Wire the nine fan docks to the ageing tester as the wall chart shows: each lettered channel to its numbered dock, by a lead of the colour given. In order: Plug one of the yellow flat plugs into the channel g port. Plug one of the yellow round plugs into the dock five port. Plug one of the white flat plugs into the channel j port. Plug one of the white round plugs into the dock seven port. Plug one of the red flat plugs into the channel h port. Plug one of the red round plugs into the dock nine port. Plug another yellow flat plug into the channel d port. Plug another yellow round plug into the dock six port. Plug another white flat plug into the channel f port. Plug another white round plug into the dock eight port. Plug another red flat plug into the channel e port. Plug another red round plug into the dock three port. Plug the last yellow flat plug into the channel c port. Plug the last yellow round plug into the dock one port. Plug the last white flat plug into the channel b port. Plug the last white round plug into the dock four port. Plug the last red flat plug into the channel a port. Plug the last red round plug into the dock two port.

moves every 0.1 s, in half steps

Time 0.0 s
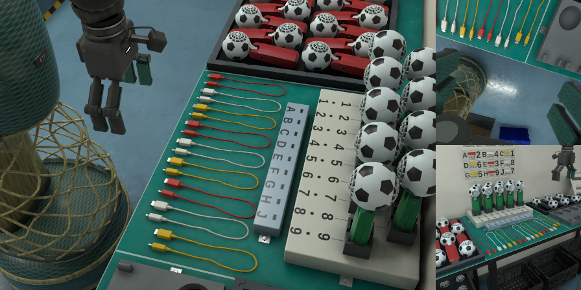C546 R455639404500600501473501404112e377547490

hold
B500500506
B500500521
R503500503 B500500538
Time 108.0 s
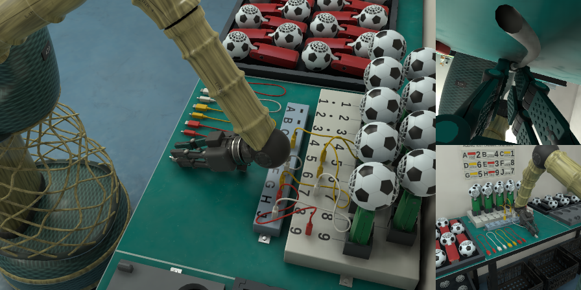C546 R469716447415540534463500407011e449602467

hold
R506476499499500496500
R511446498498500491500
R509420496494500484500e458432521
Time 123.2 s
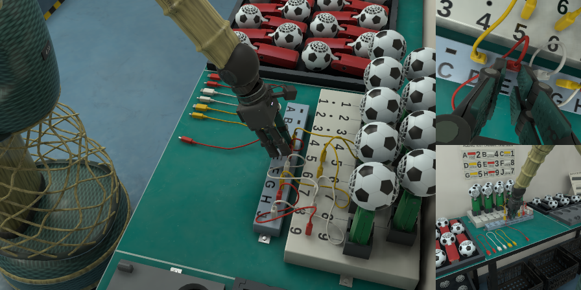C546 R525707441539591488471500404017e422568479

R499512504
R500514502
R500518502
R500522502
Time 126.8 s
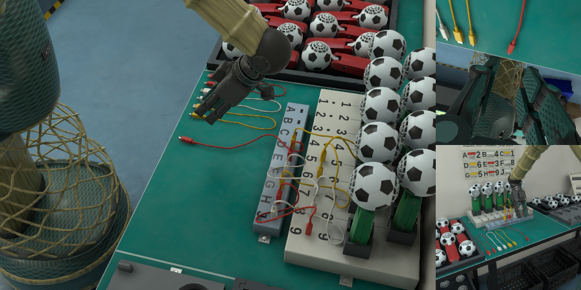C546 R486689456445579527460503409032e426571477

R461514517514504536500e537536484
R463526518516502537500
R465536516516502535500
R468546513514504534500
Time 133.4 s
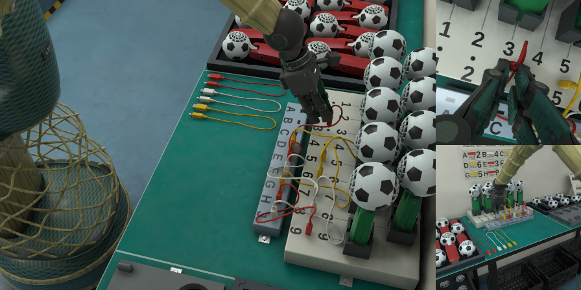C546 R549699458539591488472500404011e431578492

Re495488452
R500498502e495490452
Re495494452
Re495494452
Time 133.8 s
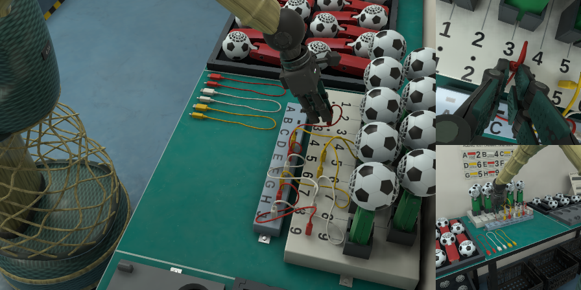C546 R549699458539591488472500404011e430576482

Re496496450
R499500498e496498450
Re498500450
Re498500450
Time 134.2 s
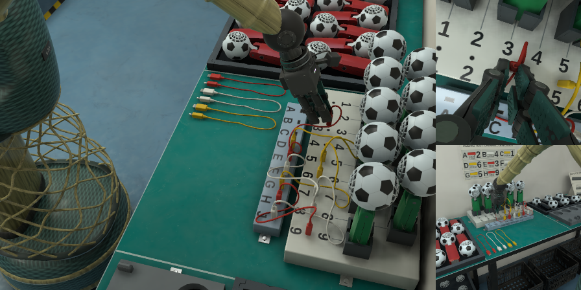C546 R549699458539591489472500404011e429575471

R500500500500502500500e497502454
R501500504500514500500e503504495
R501500506500528500500
R502500511500536500500
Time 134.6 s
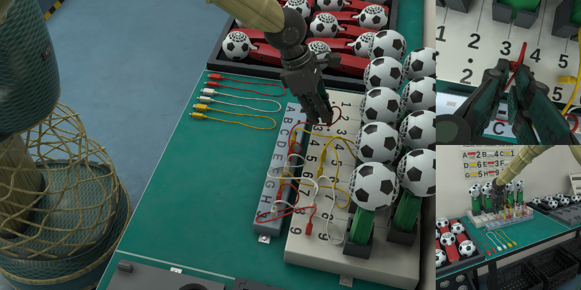C546 R549699458537592485462501408011e430575470

R503500511498538500500e514510571
R502500507498538500500e513514565
R502502507500536500500
R502500507500524500500
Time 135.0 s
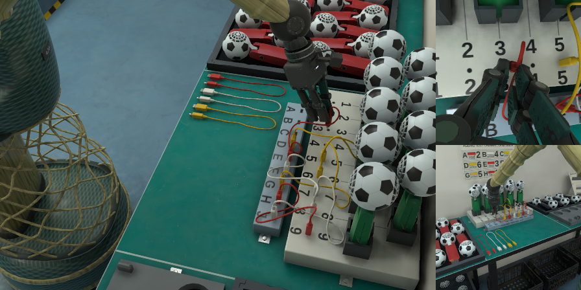C546 R550699460532592476439500420011e432578484

R501498504
R500500502
hold
hold
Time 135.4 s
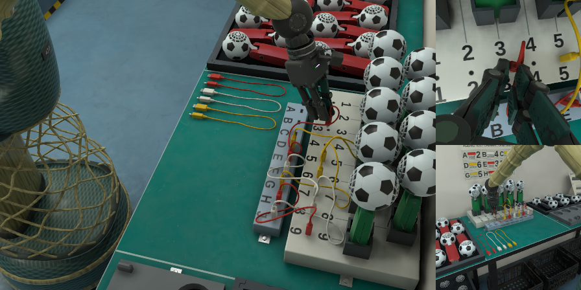C546 R550699461530591473434500425011e433579487

R503504505
R506510510
R506512508
R503510503
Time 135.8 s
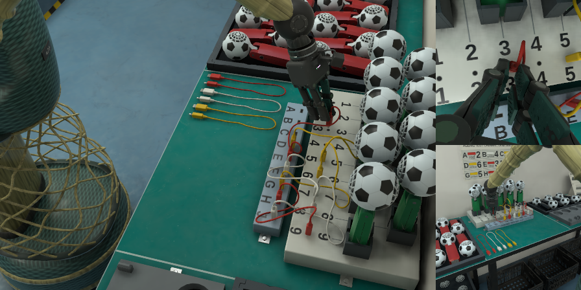C546 R551701462530592473434500425011e434581488

R500508500
R498508500
R500510500500502500500
R500512500
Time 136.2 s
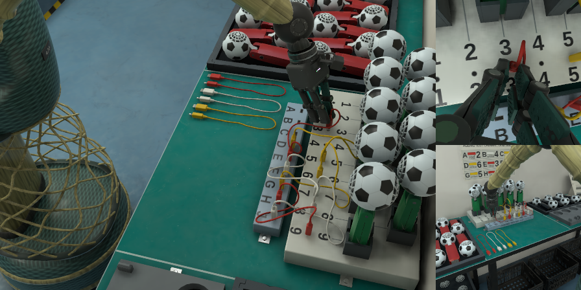C546 R551703462530591473434500425011e435581488

R500514500
R500518500
R500522500
R500526500
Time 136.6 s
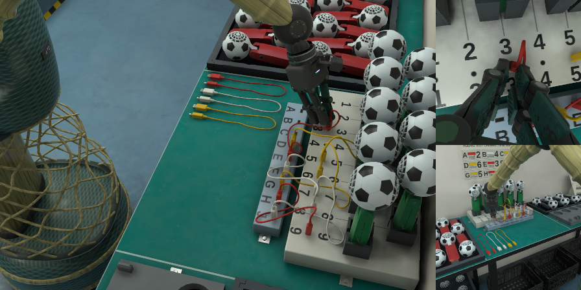C546 R551704462531591473433500425011e435582489

R500526498
hold
R500510498
R500504500
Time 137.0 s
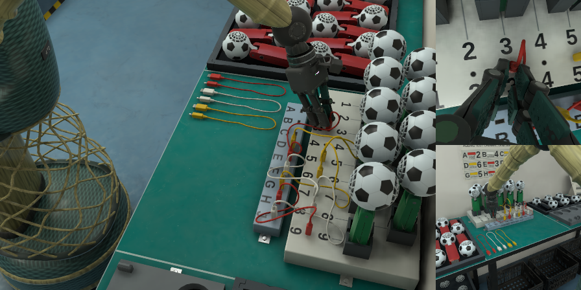C546 R551705462531591472433500425011e436583489

R500500500
R498498500
hold
R498498500
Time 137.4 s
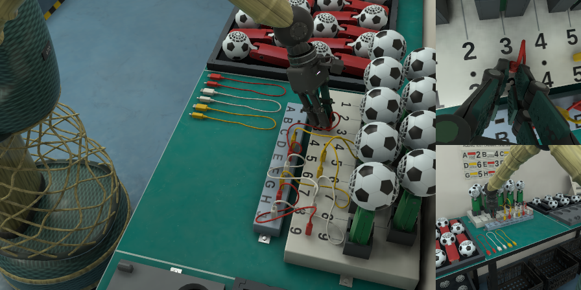C546 R551705462530591473434500425011e436582488

hold
hold
R498498500500500500510
hold
R500498500
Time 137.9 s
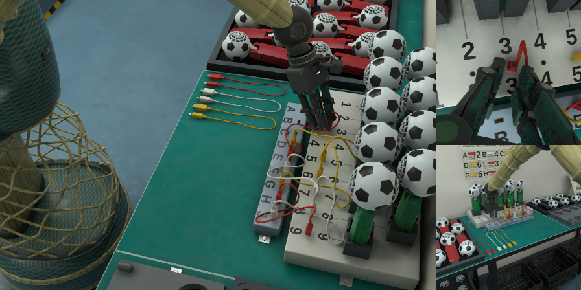C546 R551705462531591473434500425021e435582488

hold
R497490505
R488464514500500502500
R479436520502498507511
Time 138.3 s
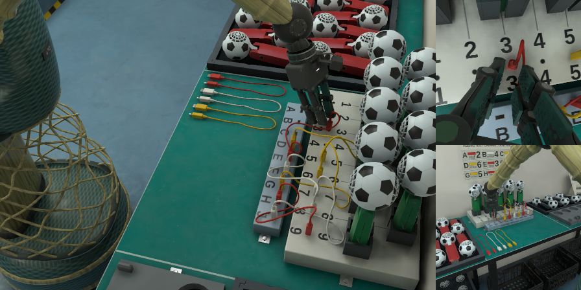C546 R550702463530592473434500425021e434580489

R470418522510496519500
R461418524516494528500
R450434527519492531500e474472428
R439454533521492534500
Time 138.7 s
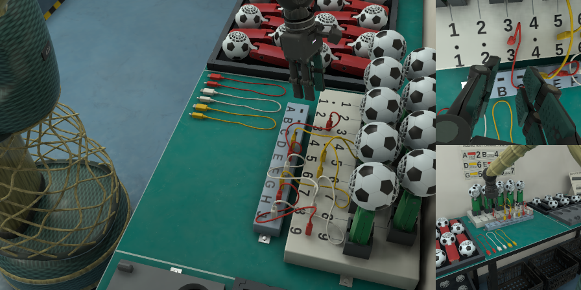C546 R543687468517597481437496423032e427572478

R435474532521492534500
R433492529518492535500
R434500527518492535500
R436502528521492534500
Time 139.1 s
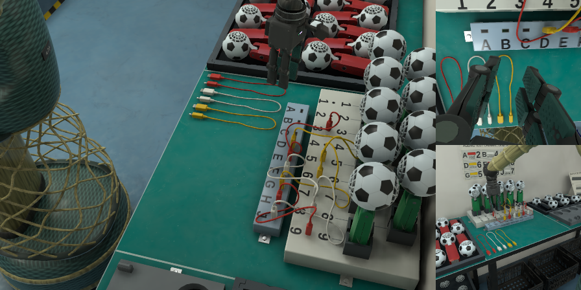C546 R527682475490599497444492418032e425571469

R439502524521492534500
R441502525520492536500
R442504527520492536500
R442504527518492535500
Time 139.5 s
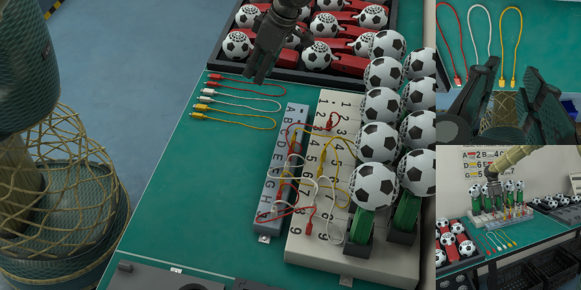C546 R514682481466593510451491413032e427574461

R441504525518492535500
R441504525521492534500e519526465
R440506527521492534500e519528465
R440510527518492535500e521530474
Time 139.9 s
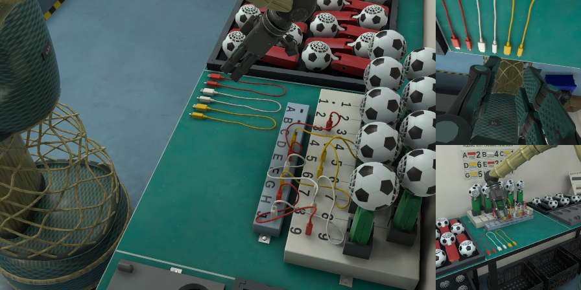C546 R502683485446582518458492410032e430578455

R440518529518492535500
R444530526521492534500
R451548517521492534500
R460566513519492533500
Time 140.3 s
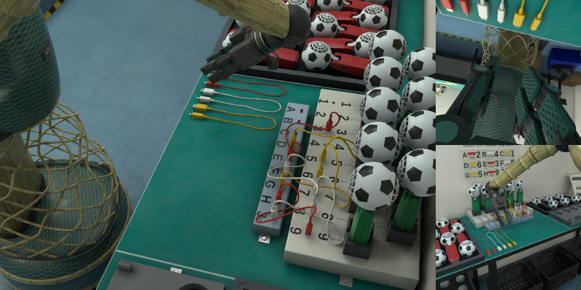C546 R490688491426563524466495406032e436587450

R473576510517494531500
R482574506514494526500
R485562505508496516500
R486542505504498509500
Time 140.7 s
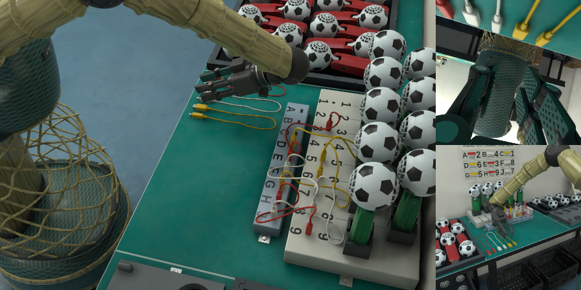C546 R484705493413542526471500404032e446602449

R491518502
R498504501
hold
hold
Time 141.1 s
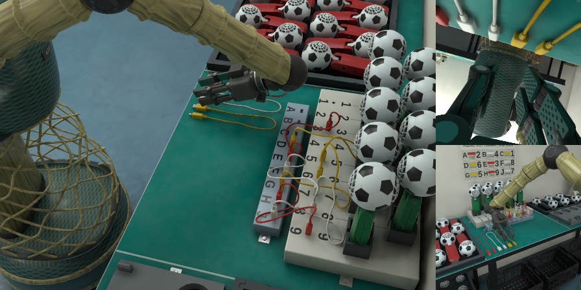C546 R483707493412541526472500404032e447604449

R500522502500500500492
R500544502
R500546500
R500532498
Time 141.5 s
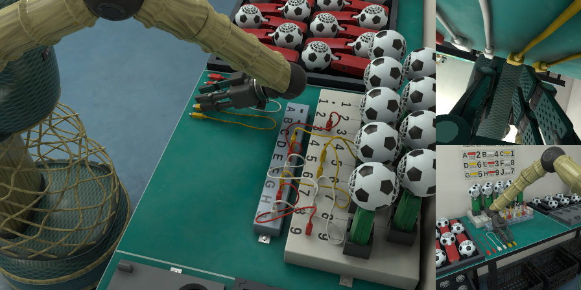C546 R483715493412540526472500404024e450608449

R498516500
hold
R498504500500500500490
R500504502500500500490
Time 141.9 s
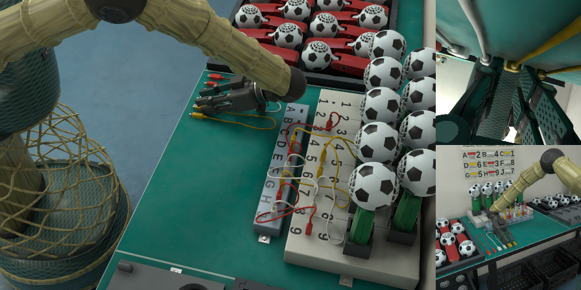C546 R483716493412540526472500404024e451610449

R500504502500500500490
R500504502500500498491
R500504502500500498491
R500504502500500500491
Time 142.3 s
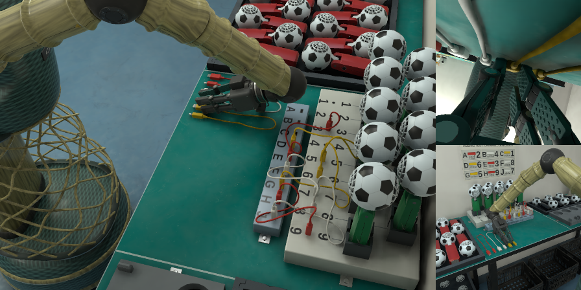C546 R483716493412540526472500404017e451610449

hold
hold
R506476499498500493500
R513448497497500487500
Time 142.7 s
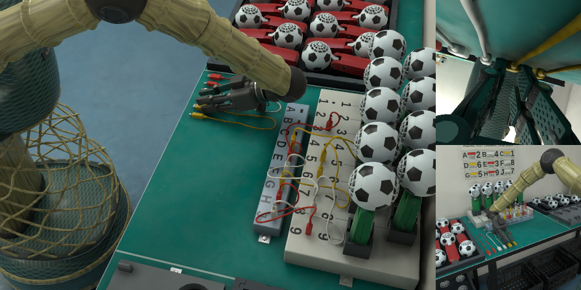C546 R483715493413541526472500404017e450608450

R518426494493500478500e460430495
R519420488491500471500
R527428484490500467500
R532440479490500465500
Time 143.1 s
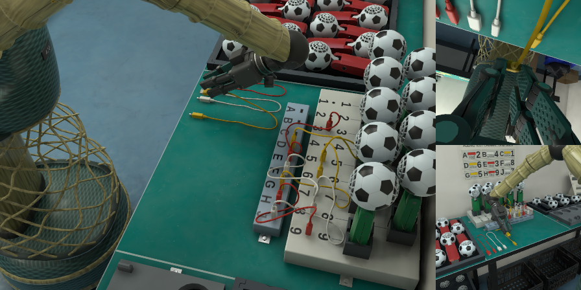C546 R488699490423560523472500404017e440592449

R535454473488500464500
R536466470488500464500
R538478470488500464500
R536486470490500465500
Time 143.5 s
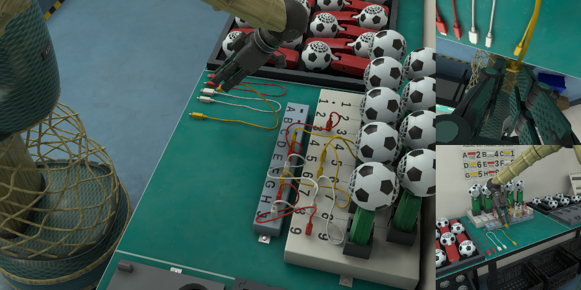C546 R496691484443580517471500404017e430580450

R534492471490500465500
R534494469488500462500
R534494471488500462500
R532496471488500464500
